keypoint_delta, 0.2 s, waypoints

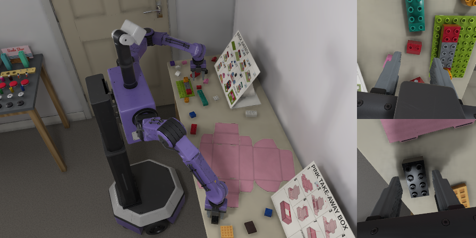R 95 1447 703, 0 100 0, 98 0 -17, 48. L 52 1382 1586, 0 100 0, -100 0 -1, 48. Base. Camera 1479, -4 74 67, 100 5 0

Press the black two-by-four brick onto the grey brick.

R501515500499500499499500499 L501500500499500500499500499
